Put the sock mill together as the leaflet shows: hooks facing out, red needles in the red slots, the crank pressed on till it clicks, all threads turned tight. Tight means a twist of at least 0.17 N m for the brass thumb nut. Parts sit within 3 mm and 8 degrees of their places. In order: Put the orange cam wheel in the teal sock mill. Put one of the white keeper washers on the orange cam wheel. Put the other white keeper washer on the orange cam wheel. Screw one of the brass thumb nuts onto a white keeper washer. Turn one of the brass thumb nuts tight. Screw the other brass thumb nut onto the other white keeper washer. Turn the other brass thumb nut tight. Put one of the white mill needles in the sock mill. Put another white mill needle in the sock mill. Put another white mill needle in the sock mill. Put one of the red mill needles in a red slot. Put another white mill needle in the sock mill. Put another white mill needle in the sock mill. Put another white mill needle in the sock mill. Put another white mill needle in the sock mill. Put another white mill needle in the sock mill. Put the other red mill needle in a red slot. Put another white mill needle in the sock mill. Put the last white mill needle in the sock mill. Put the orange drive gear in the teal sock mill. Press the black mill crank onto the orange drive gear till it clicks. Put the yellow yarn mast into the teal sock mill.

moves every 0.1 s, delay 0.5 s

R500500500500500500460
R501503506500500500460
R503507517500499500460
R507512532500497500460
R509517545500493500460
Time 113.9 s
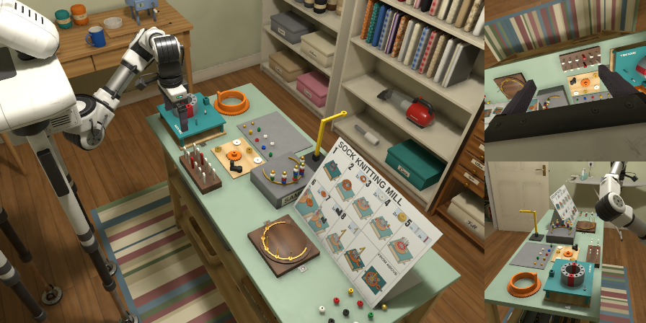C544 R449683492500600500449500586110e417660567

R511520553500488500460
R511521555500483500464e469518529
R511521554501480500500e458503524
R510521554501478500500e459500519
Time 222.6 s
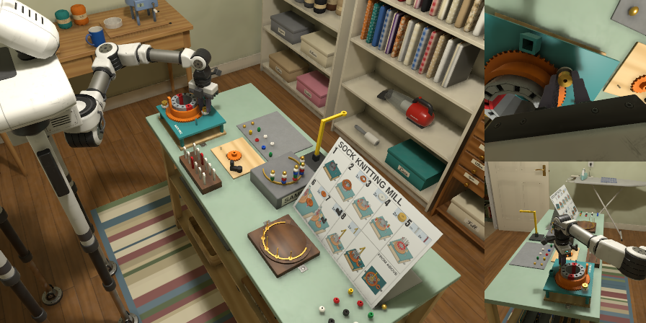C544 R461743584500600499582499443023e372688597

R500502499500559500500
R500502499500559500500
R500502499500559500500
R500502499500559500500
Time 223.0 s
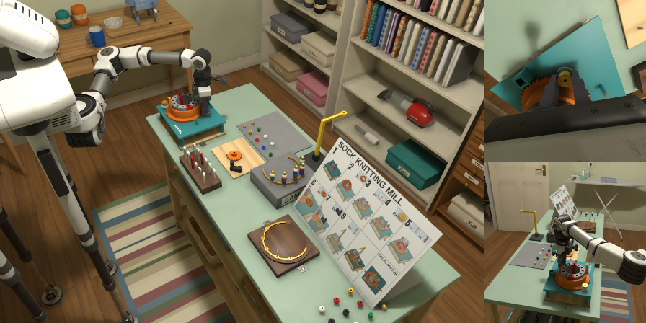C544 R461743584500600499509499400023e372692598

R500502499500559500500e501502500
R500502499500559500500e498496500
R500502499500559500500
R500502499499559500500
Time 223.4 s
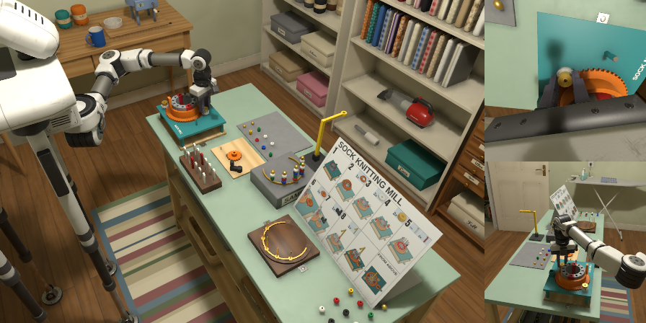C544 R461743584500600499430499429023e373696599

R500502499499559500500
R500502499500558500500
R500502500500550500500
R501501500500537500500
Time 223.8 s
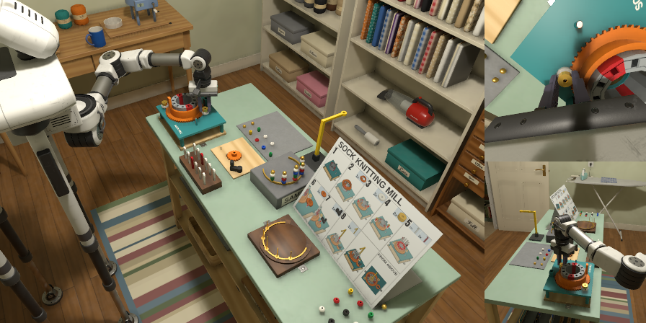C544 R461743584500600499400500508023e373697599

R501501500500520500500
R500501499500508500500
R500501499
hold
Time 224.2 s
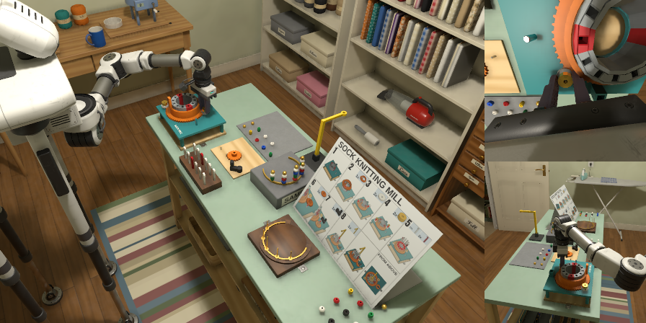C544 R461743584500600499440501580024e373699599

R500501499500501500510
R500501499500501500506
hold
hold
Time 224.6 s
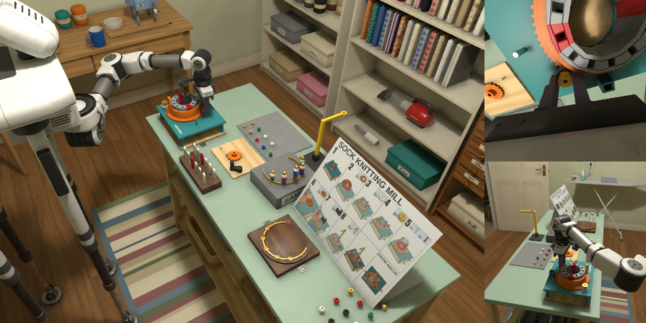C544 R461743584500600499461501592024e373700599

R500498500
R500489501e498488499
R500479499e498475497
R499475492500496500500e499474496
R498477483500490500500e501479496
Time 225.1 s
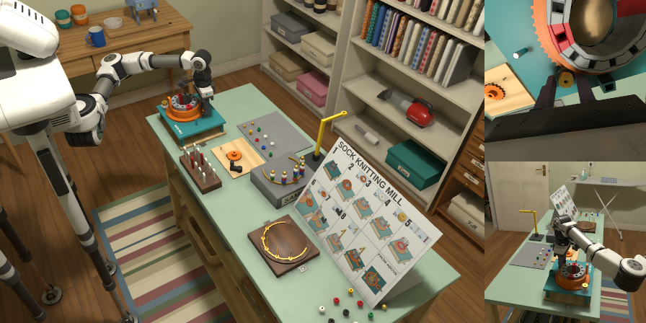C544 R461743584500600499462501593030e373700599

R496486472500478500500
R494494465500467500500
R494499462500461500500
R495501462500458500500
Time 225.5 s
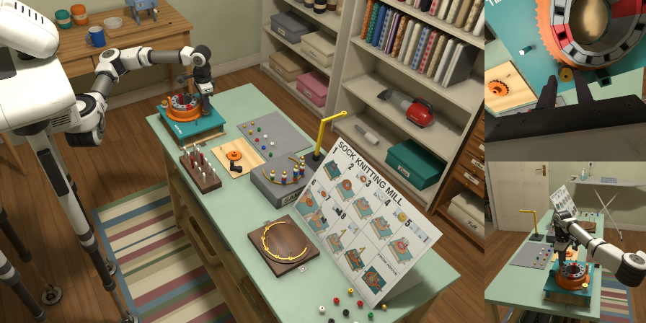C544 R461737583500600499462501592030e373695598

R494502462499457500500e505488496
R494502462499457500500e507490496
R494502462500457500500e508486495
R494502462500458500500e510483493
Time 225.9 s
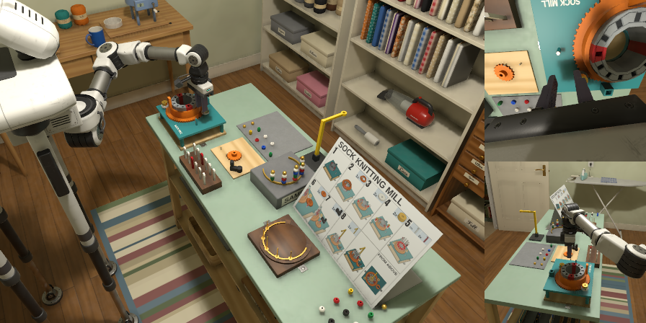C544 R459732571500600499430500572030e373687597

R494502462500459500500e512488494
R495504464500461500500e518503498
R495511469499470500500e516508500
R496517475499481500500e513504499
